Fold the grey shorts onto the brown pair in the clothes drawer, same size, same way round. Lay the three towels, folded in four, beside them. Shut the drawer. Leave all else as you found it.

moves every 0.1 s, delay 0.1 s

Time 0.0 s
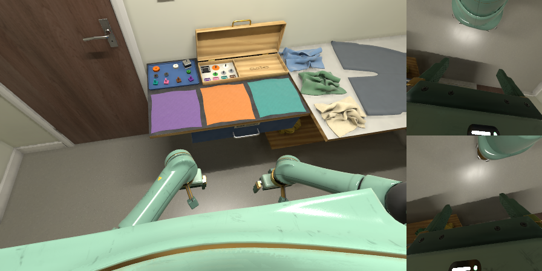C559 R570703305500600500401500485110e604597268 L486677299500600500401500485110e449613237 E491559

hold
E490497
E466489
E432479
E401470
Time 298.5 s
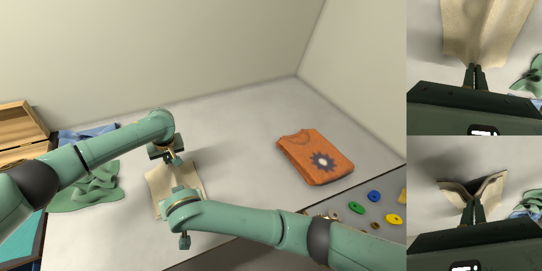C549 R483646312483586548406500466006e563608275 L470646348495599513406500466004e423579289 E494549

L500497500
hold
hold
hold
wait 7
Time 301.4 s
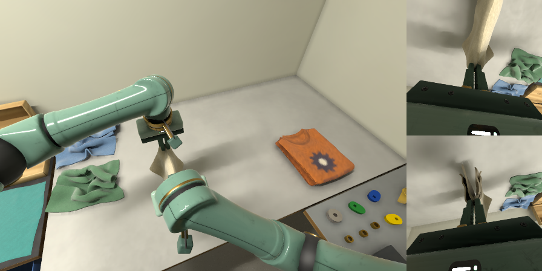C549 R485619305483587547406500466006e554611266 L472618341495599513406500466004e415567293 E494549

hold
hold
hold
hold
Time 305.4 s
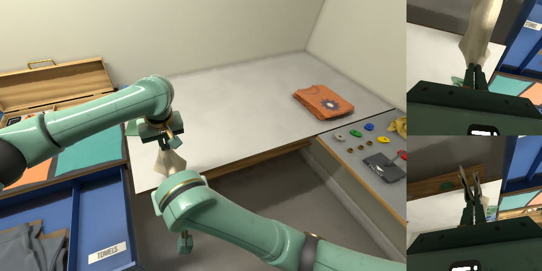C549 R485619305483587547406500466006e556611267 L472618341495599513406500466004e417567294 E494549

B488548500
B487549500
B487549500
B488546500
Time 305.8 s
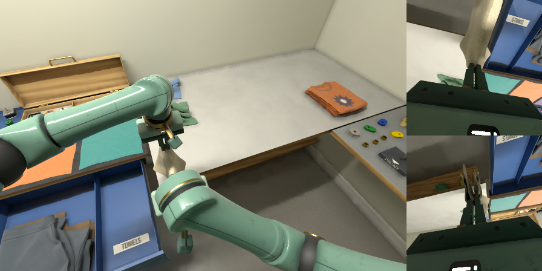C549 R486619305483587547406500466006e554611267 L473618341495599513406500466004e416567293 E494549

B488545500
B489542500
B491537500
B492533500
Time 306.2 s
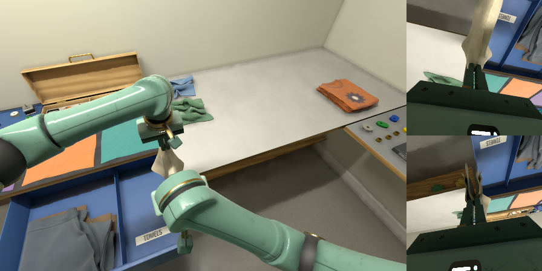C549 R486619305483587547406500466006e555611267 L473618341496599513406500466004e416567293 E494549

B492529500
B494523500
B496517500
B497511500
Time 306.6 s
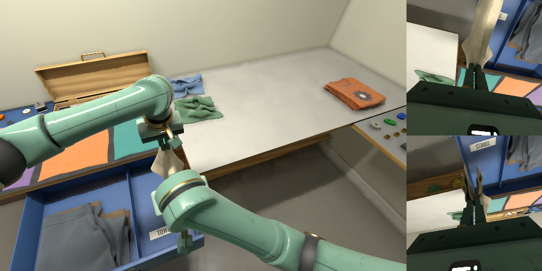C549 R486619305483587547406500466006e555611267 L473618341496599513406500466004e416567293 E494549

B498505500
hold
hold
hold
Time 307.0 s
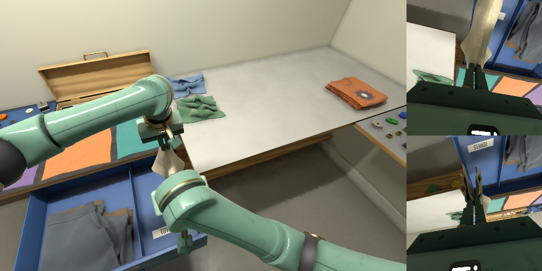C549 R485619305483587547406500466006e554611267 L472618341495599513406500466004e415567293 E494549

hold
hold
hold
hold
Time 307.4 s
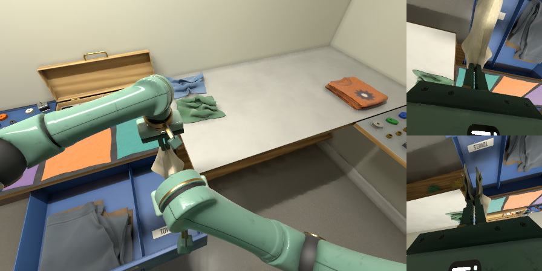C549 R486619305483587547406500466006e554611267 L472618341495599513406500466004e415567293 E494549

E507505
E529520
E556540
E574553
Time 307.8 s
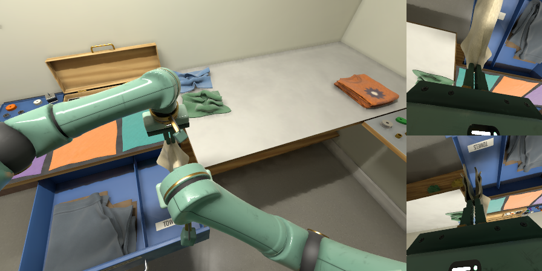C553 R493618307487587548403500475006e557610262 L484617344497599513403500475004e422565302 E500553

E570550
E547534
hold
hold
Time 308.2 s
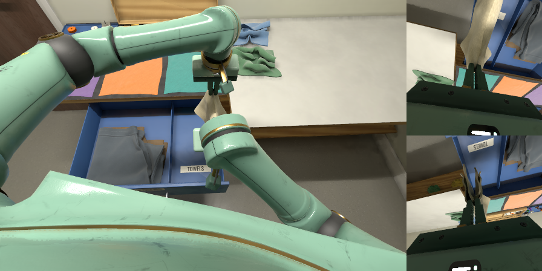C563 R511614309499587550400500499006e563607250 L511613348500599514400500499004e441562322 E514563

hold
hold
hold
hold
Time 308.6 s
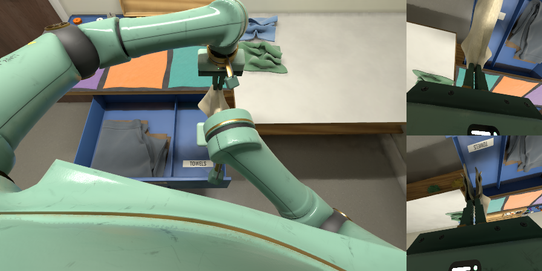C564 R512614309500587550400500500006e563607250 L512613348500599514400500500004e442562323 E514563

hold
R495500509 L495500509
R491501518499500500500 L491501518501500500500
R489501522 L489501522
R488500522 L488501523502500500500
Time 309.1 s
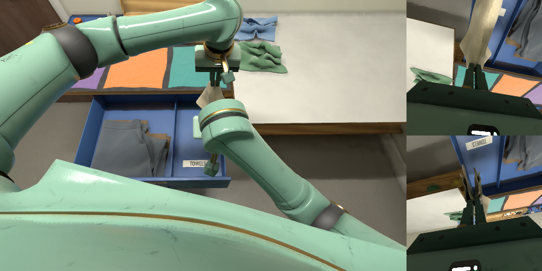C564 R509615316500587549400500500006e561604255 L509614354500599514400500500004e441562323 E514563

R489500522500500500500 L489501522
R489500522499500500500 L489501521
R489500522e495487520 L489501522501501500500
R489500522500500501500e496487519 L489501522502501500500
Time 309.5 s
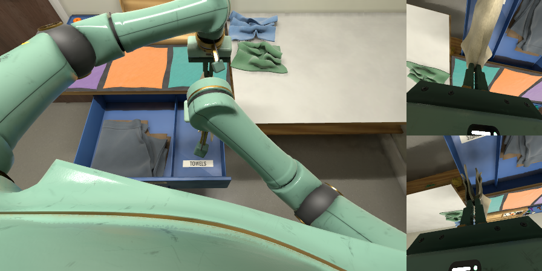C564 R504615325501588548400501500006e558599263 L504614364500599515400500501004e440562323 E514563

R489500522500500501500e494486518 L489501522
R490500520e494487516 L490500520
R494500512500500500500 L494500512501500500500
hold
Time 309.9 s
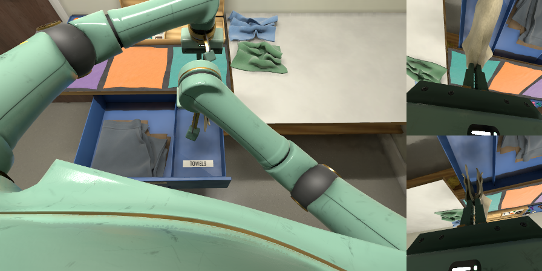C564 R500616333501588547400500501006e556595269 L501615372500599517400500501004e440561323 E514563

hold
R500499499 L500499499
hold
hold
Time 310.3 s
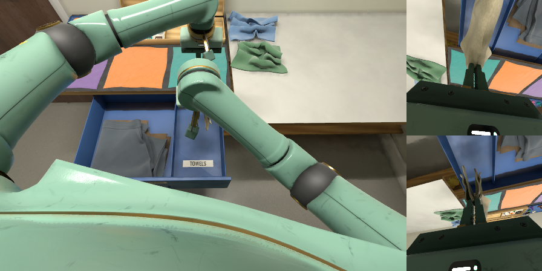C564 R500616333500588547400500501006e555595270 L500615372500599517400500501004e440562323 E514563

R499500500 L499499500
hold
hold
hold
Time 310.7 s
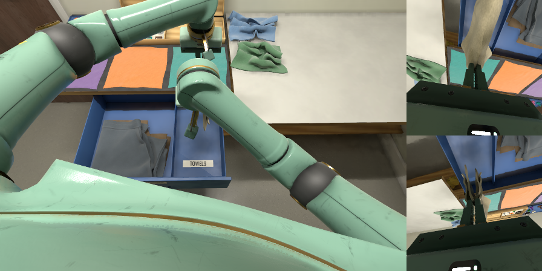C564 R500616334500588547400500501006e555594270 L500615372500599517400500501004e440561323 E514563

L500500500
R500503499e500504501 L500504500e500506500
R500510499e500511501 L500510499e499513501
R500517500499500500500e499519501 L500517499e498519502
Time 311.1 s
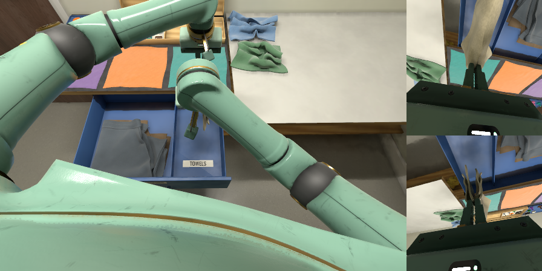C564 R500616333501588547400500501006e555595270 L500615372500599517400500501004e439562323 E514563

R500522500e500523501 L500522500e498523503
R500527500e501525501 L500527500e499526503
R500525500e501524501 L500526500e499525503
R500522499e500524501 L500522500e498523504
